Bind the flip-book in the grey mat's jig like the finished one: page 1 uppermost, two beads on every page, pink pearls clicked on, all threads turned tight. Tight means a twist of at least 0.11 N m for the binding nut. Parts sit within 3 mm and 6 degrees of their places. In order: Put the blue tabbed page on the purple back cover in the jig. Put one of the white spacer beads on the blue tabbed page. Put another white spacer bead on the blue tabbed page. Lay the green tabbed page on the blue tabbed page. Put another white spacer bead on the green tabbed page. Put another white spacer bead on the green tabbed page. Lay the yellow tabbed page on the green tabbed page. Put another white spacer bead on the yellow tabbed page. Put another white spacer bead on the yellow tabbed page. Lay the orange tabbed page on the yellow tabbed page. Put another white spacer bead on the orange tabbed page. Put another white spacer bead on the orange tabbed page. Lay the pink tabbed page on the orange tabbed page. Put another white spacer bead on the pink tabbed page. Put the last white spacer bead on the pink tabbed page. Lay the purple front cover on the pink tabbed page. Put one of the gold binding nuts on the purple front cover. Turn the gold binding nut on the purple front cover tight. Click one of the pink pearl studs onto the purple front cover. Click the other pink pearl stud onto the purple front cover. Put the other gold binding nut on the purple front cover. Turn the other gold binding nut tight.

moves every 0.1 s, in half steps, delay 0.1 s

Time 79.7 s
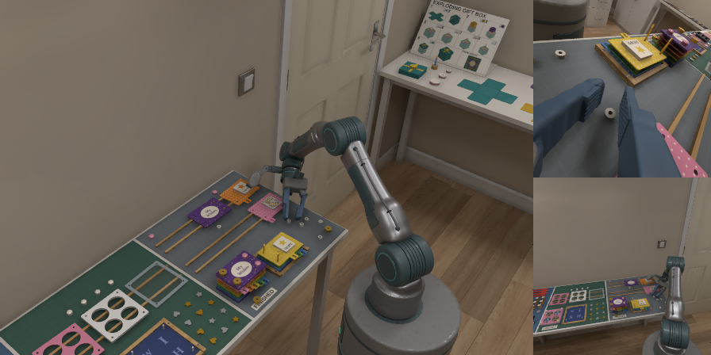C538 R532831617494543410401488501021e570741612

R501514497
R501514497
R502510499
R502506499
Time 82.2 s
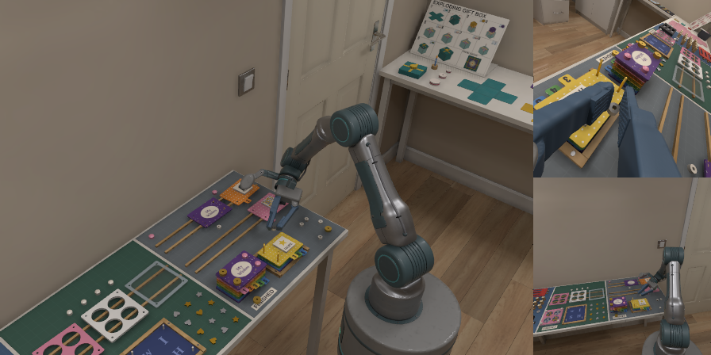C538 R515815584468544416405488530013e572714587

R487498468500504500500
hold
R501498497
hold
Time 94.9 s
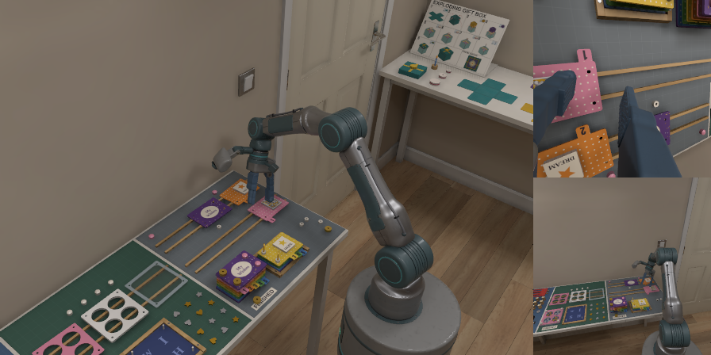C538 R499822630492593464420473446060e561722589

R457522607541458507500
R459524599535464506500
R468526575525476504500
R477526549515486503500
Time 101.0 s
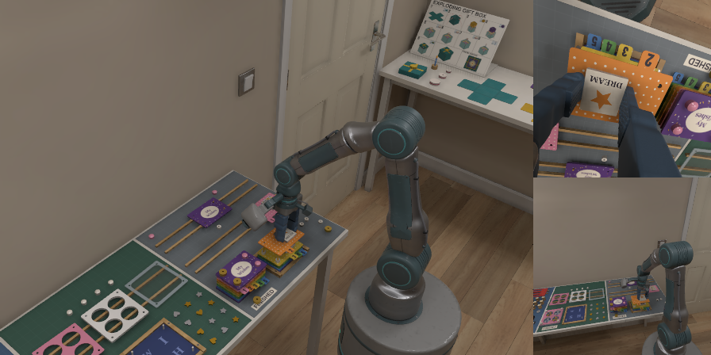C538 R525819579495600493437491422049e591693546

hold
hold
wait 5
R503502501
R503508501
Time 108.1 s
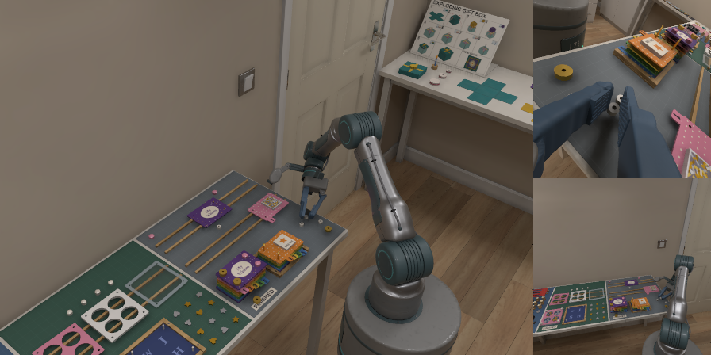C538 R545829618481544412402488515013e581732611

R441454427500510500500
R434460418498510501500
R433464416499512503500
R432468414499514503500
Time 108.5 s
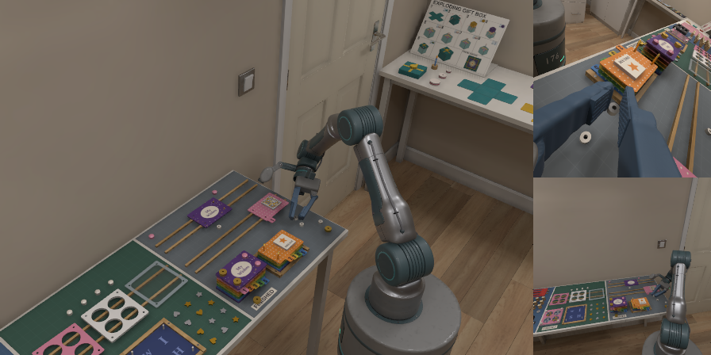C538 R533821604475544413403488521013e577722600

R432472414500514500500
R433476416500512500500
R438482422500510500500
R452490435
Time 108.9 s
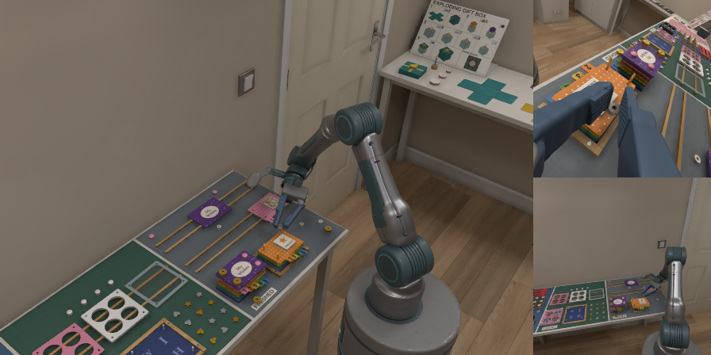C538 R519816587468544416405488530013e573714588

R467496450498504501500
R482498471
R494498490501502502500
hold
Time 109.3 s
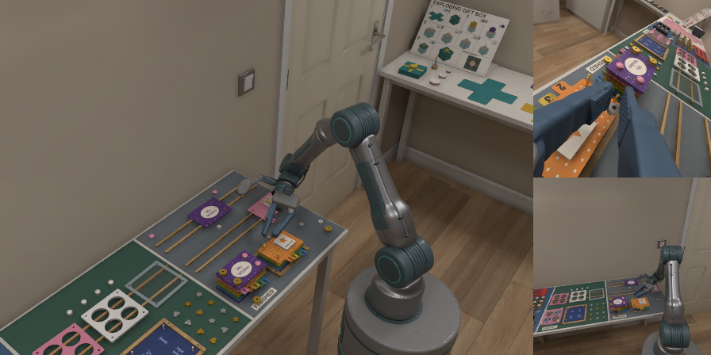C538 R512815578466543417406488532013e571713585

hold
R494498485
R490498474501500502500
R486498467
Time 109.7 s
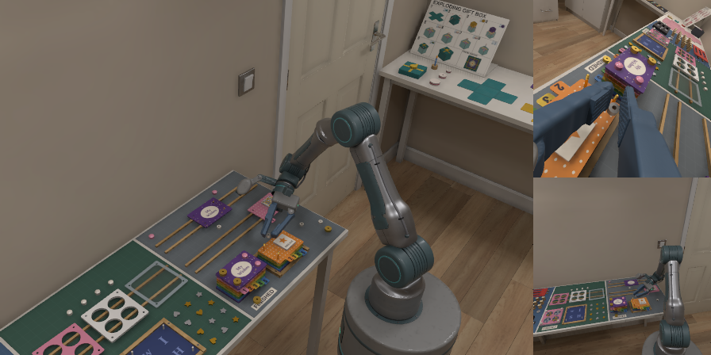C538 R511815576466544417406487532013e571712584

R489498472499500503500
R493498479499500503500
R495498487
R498500492
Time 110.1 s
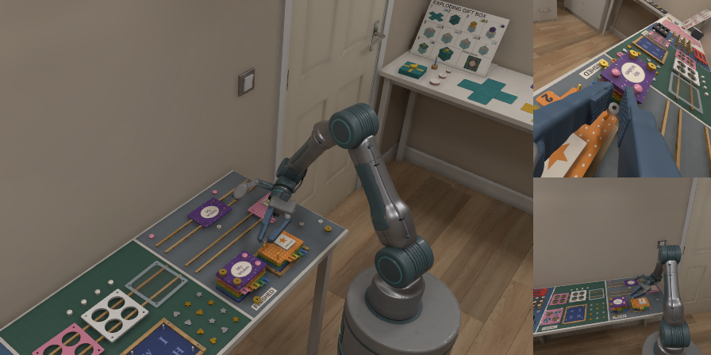C538 R510815572465543417406486532013e570712582

R500502496
R502504499
R502504499
hold
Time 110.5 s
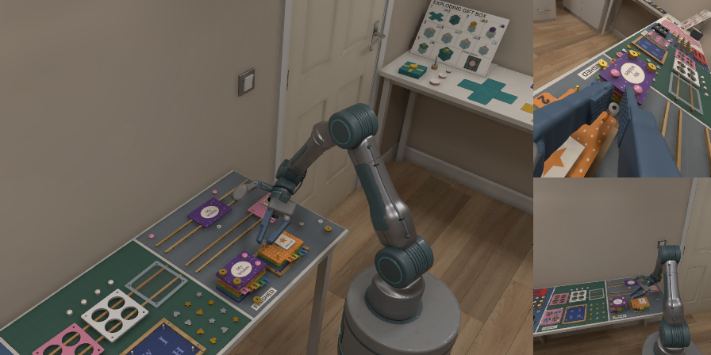C538 R509816572465543417406486532013e569712582

hold
hold
R501512497
R501526497
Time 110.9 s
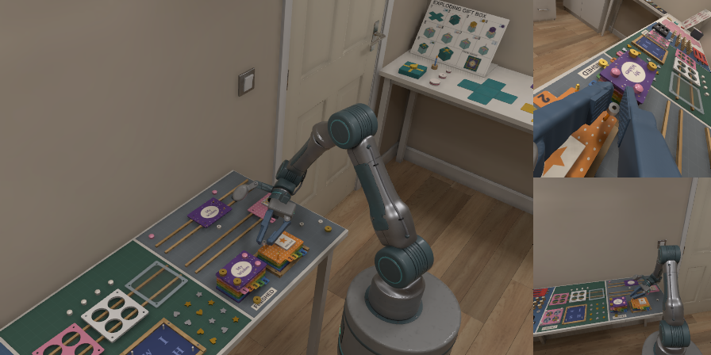C538 R509818572465543417406485532013e569713583

R501532497
R502528499
R502518499
R502508499500500500510
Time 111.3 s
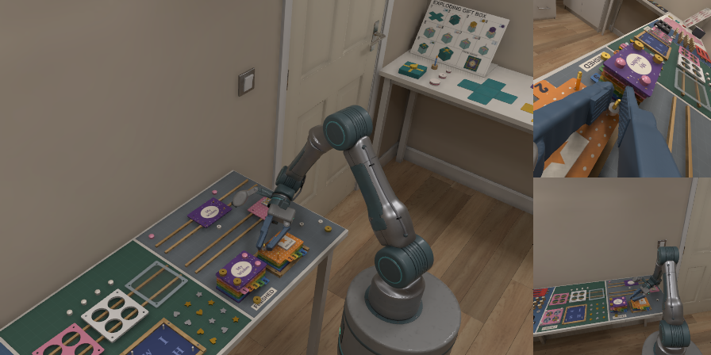C538 R509824572465543417406486532013e566716586

R499502498502500499507
hold
R499498498
hold
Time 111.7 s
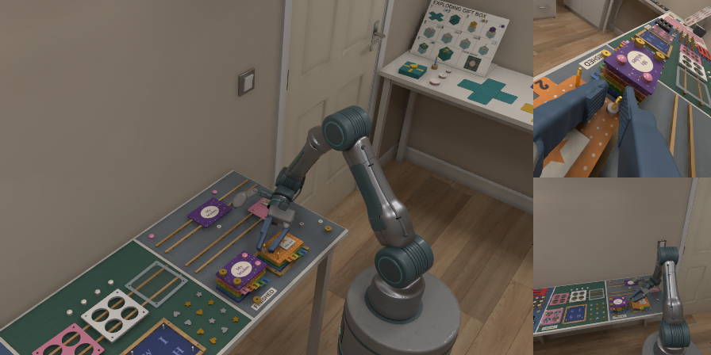C538 R509824572465543417406486532021e566717586

hold
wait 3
R505480509
R510464522
R519456538501504502500
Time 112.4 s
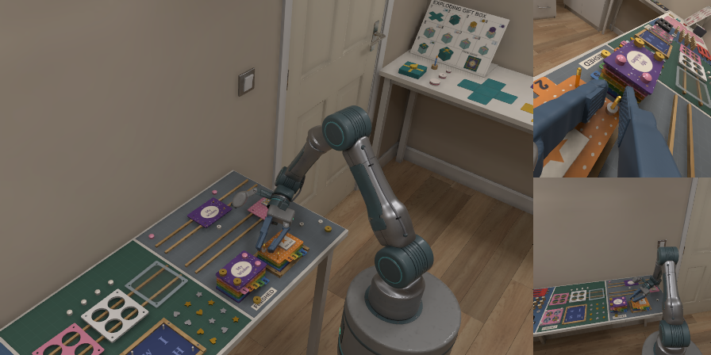C538 R510821574465543417406486532021e568715585

R529462548500508500500
R545476564500512500500
R559494577500516500500
R566510582499520498500
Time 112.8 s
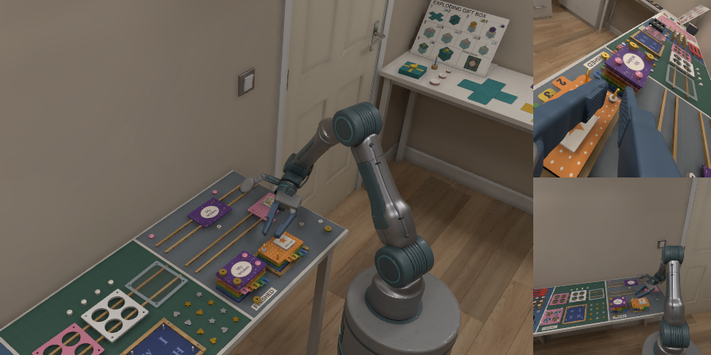C538 R518816587458543420410486540021e577713589

R568520581499522498503
R566528578499522498500
R563534577499522498500
R561540572499520498500
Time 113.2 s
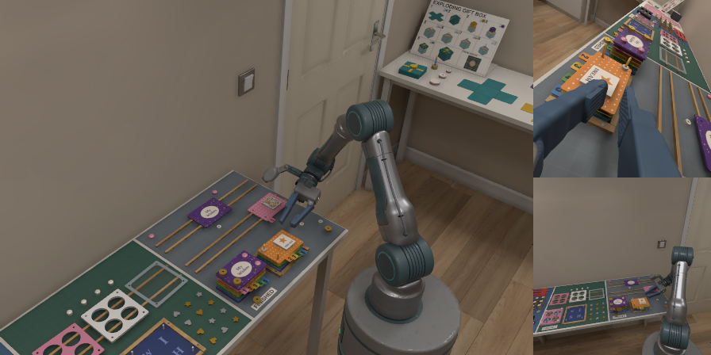C538 R530820602447543427416487552024e586717598

R557542565502516499500
R542542547502510499500
R527536528502506499500
R511522512
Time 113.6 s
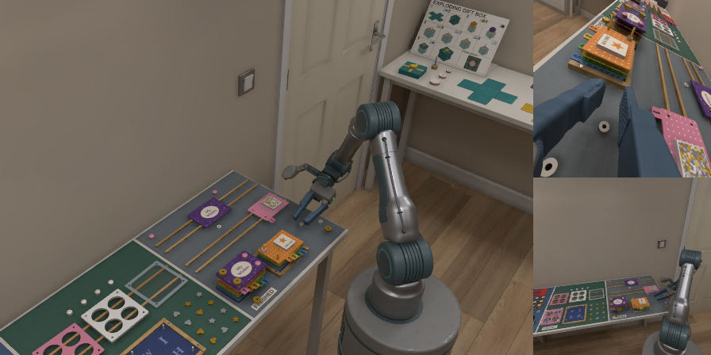C538 R540829615440543432422487561024e592723607

hold
R501500497
hold
hold
hold
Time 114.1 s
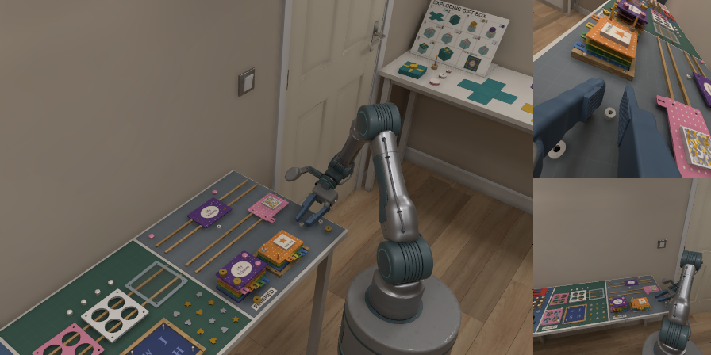C538 R541831616440543433422487561024e592724608

R499502498500500500496
R500508500500500500494
R500514500
R501516497
R501512497
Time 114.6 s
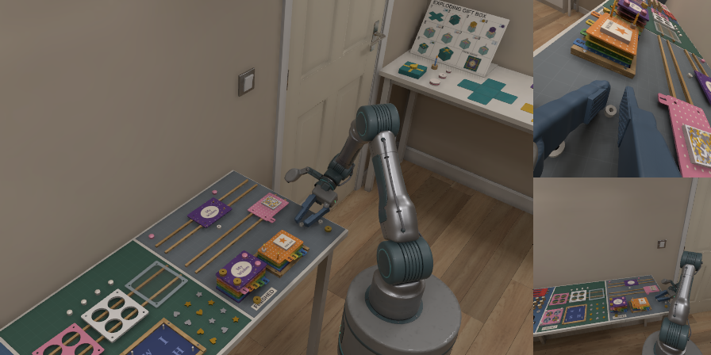C538 R541834616440543433422487561018e592726609

hold
R502500499500500500493
hold
hold
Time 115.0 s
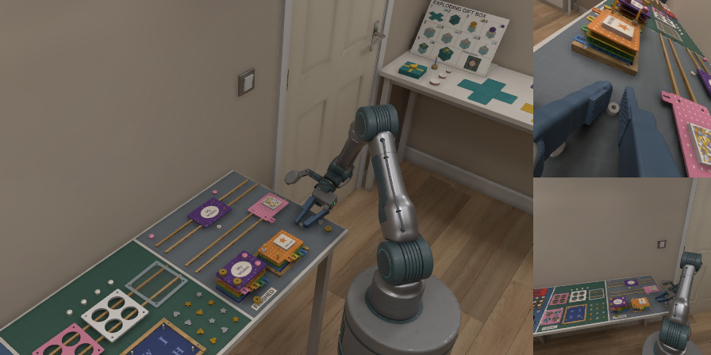C538 R541835616440543432422488561013e592727610

hold
R501486497502500499497
R500472496
R495456480
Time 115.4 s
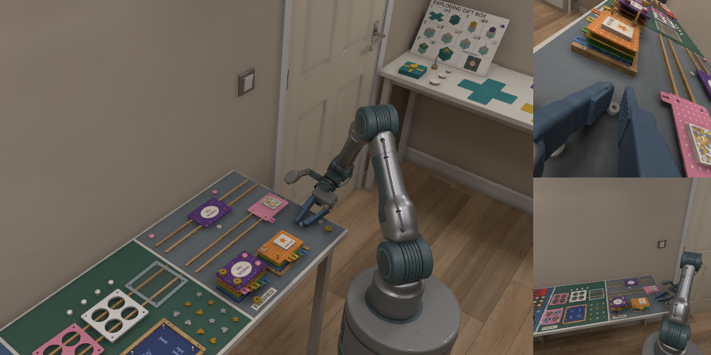C538 R541833616440544433422488561013e592725608

R490448462
R481446437
R476448420
R474454409500502500500
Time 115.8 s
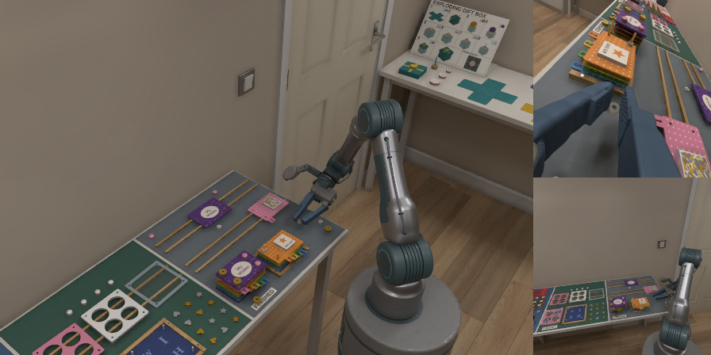C538 R537823604440544433422488561013e591715597

R472460405
R471464404
R469470403
R468478406498500501500
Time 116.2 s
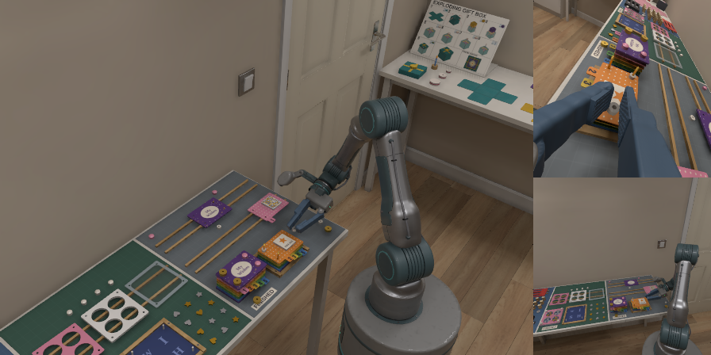C538 R531815585440544434423488562013e589705583

R469488412
R474498430
R481504449
R490504474
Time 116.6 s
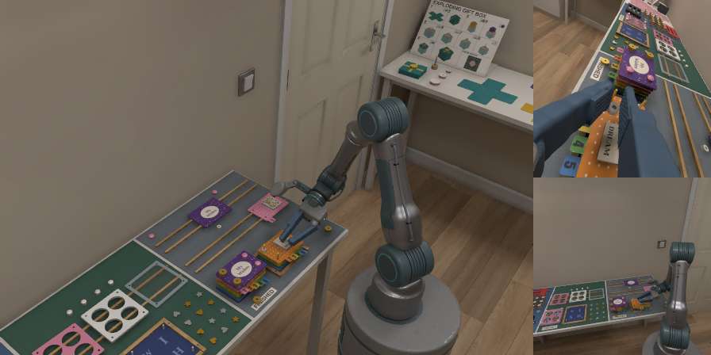C538 R525815570440544434423488562013e587702575

hold
hold
hold
R491498489501500502500
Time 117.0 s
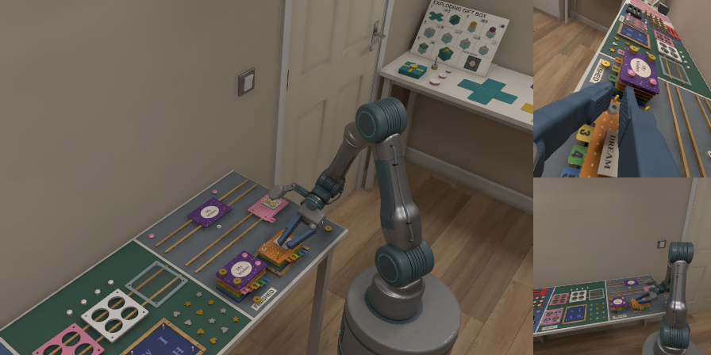C538 R525815569439544433423488562013e586702575

R482498480502500503500
R477498476503500505500
R478498478
R486498483
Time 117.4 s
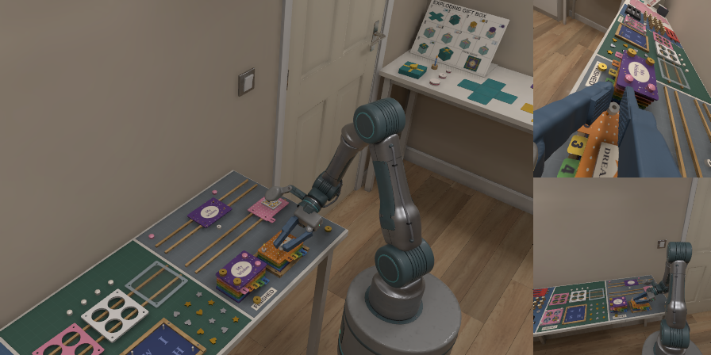C538 R520815565438543434423485562013e584702573

R491500489501500502500
hold
R501502497
R502504499
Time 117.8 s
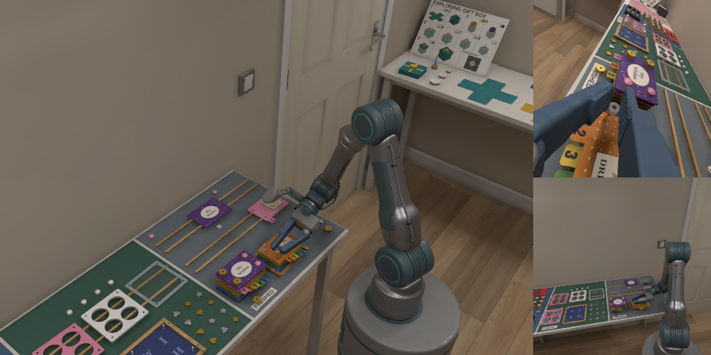C538 R519816564438543434423484562013e583702573

R502504499
hold
R501500497
hold
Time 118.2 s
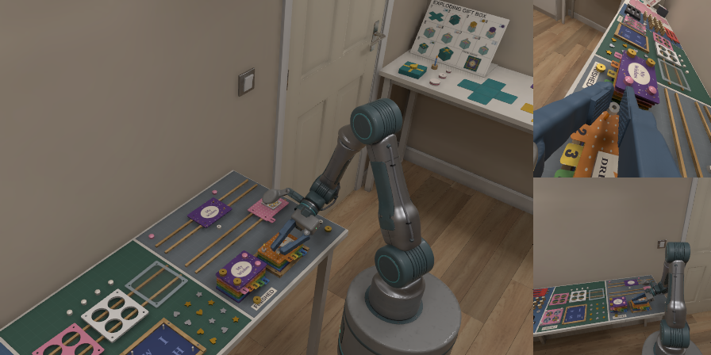C538 R519817564438543434423485562013e583703574

R501498497
R501500497
R501510497
R502524499
R502532499
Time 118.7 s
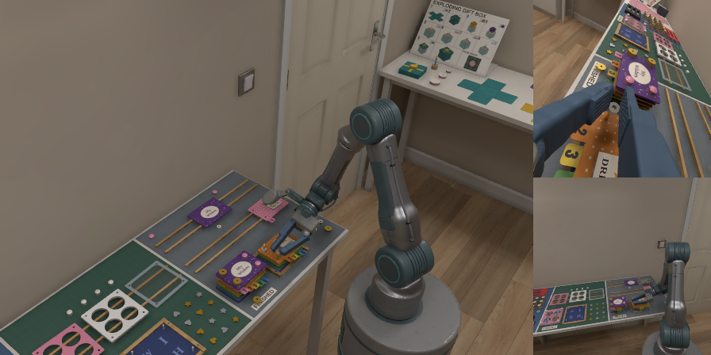C538 R519818564438543434423484562013e581704576

R502530499
R501518497
R501508497500500500507
hold
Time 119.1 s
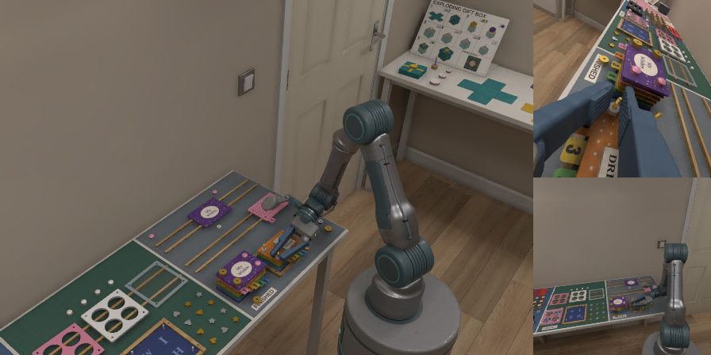C538 R519824564438543434423484562013e578707580

R500500500
R498498501
hold
hold
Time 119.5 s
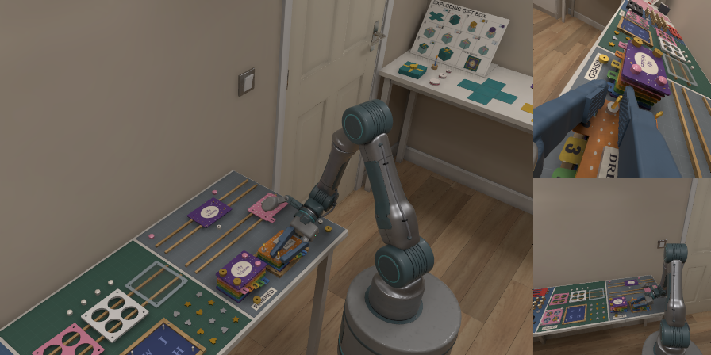C538 R519824565438543434423485562020e578707580

hold
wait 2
R508480507
R515464519503498501503
R516456537510492501500
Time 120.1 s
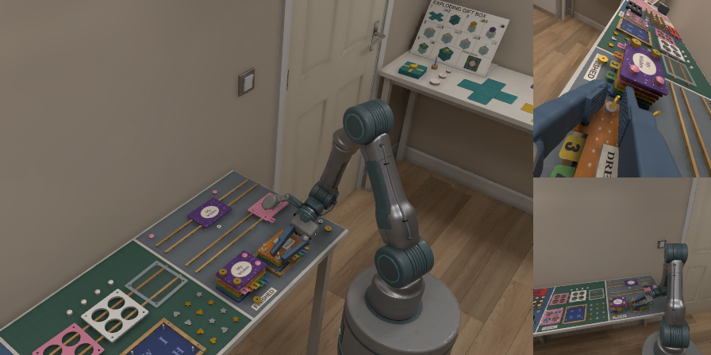C538 R520821567438543434423484562020e581705579

R509460550517482502509
R501470568529470502500
R498482579538460502506
R496492583545454502500
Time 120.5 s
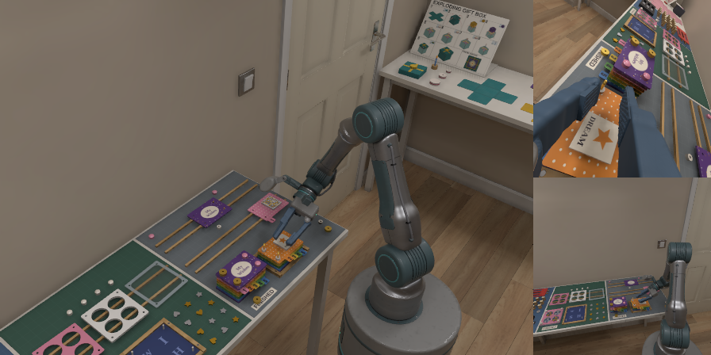C538 R521815582454557432411472537035e584703576

R495498581548452503506
R494502579548450503500
R494506579547452501506
R493508577548452503500
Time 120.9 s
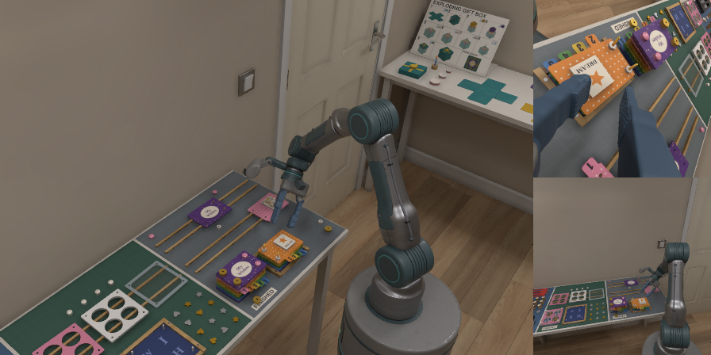C538 R520816597473575440406465499047e580705577

R493508577548452503506
R493510577548452503500
R490514581548452503507
R489518584548452503500
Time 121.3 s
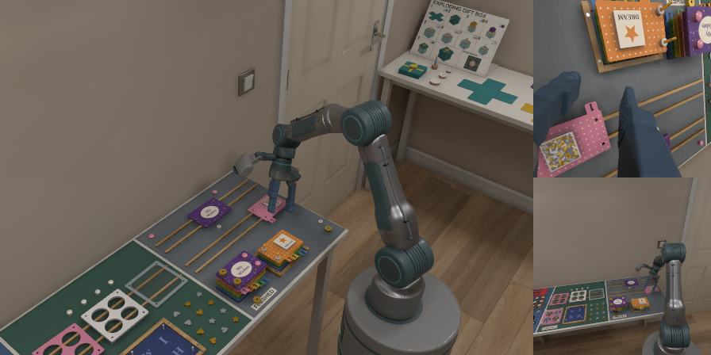C538 R518818614488591461415470456060e576707577

R489522586548454503504
R487528583543456503500
R487534579538462502500
R491538558526476502500
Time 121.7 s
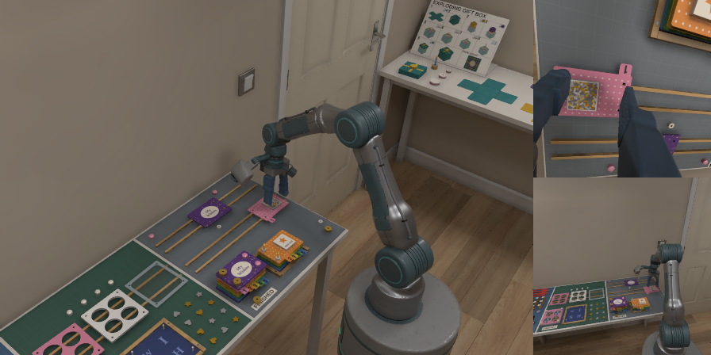C538 R515824632494599487435487425064e572709579

R494538535513490502500
R501524513
R501510502
hold
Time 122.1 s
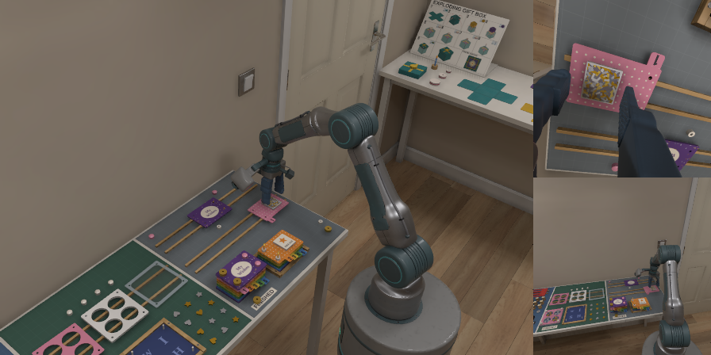C538 R514830637494600492439490421064e570712582

hold
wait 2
R504510500502502499495
R506524503502502499493
R505528502500502500500
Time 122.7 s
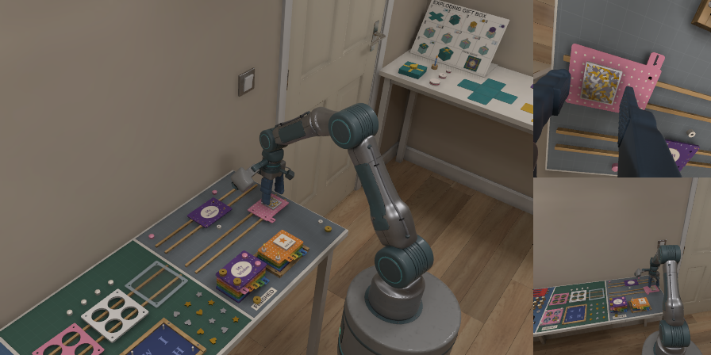C538 R515831637494600493438491422057e569713582

R503522501
R502512499
R503506501
hold
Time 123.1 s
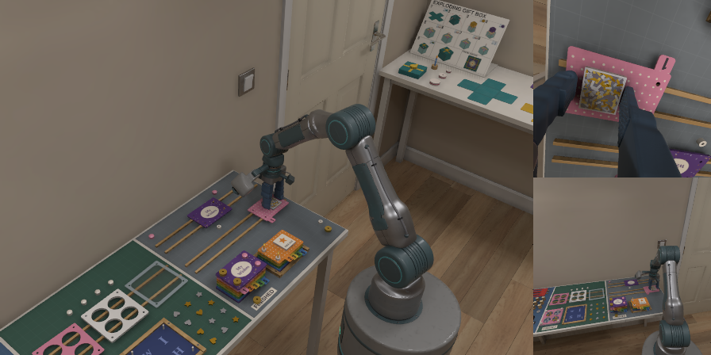C538 R515836637494600493438491422057e568714584

hold
R501500497500500500489
hold
hold
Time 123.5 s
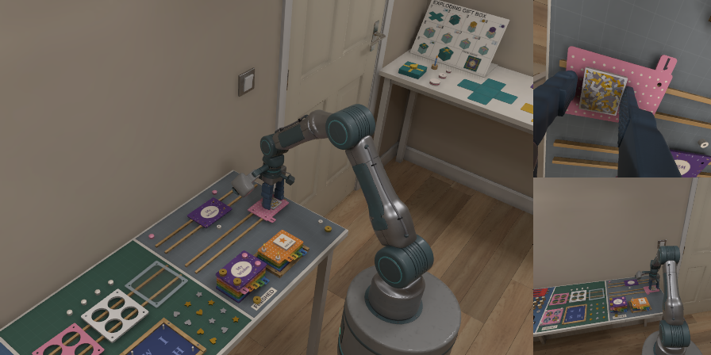C538 R515836638495600493438491422050e568714584

hold
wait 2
R501486497
R503472494
R508454477
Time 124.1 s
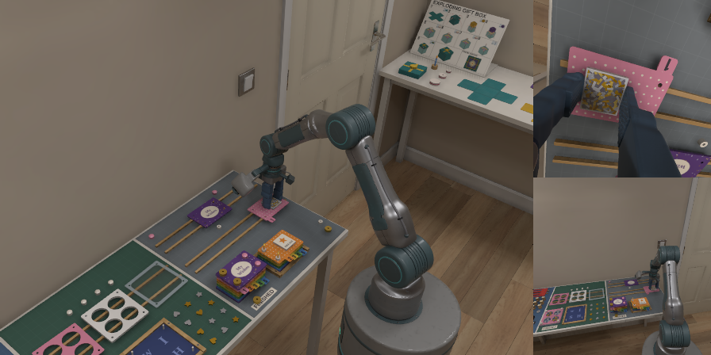C538 R515834637495600493438491422049e569713583

R512448456
R518446430
R524452411
R529458399
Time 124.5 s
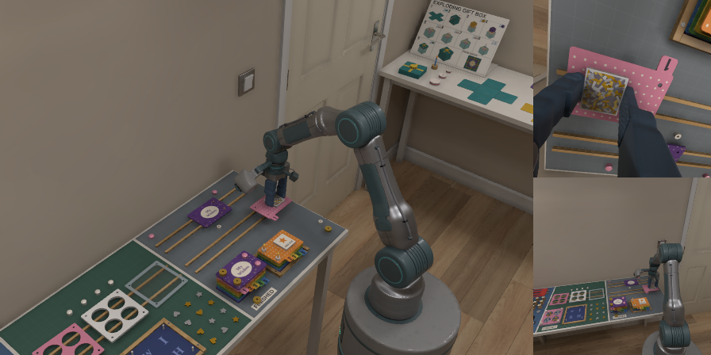C538 R519824625494600493438491422049e575704572

R529464397
R528470395
R530474394
R529482397
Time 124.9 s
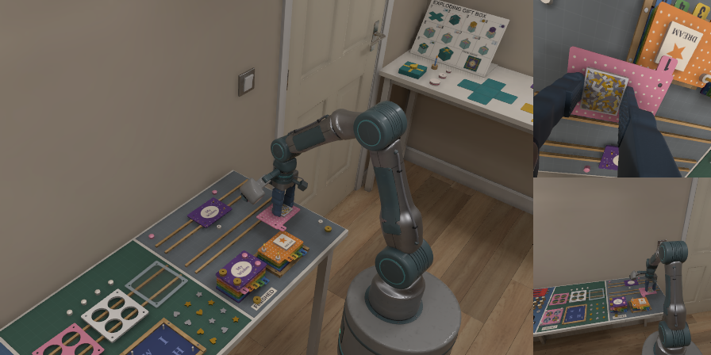C538 R525818604494600494438491422049e585696557

R526490403
R521500419
R515506441
R508506470
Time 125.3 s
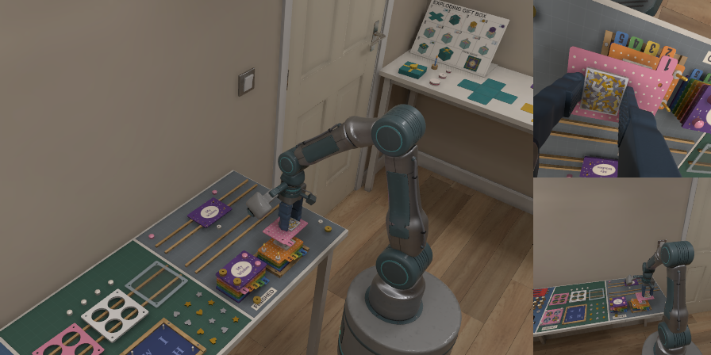C538 R529818588494600494438492422049e592693548

R503502489
hold
hold
R495498487
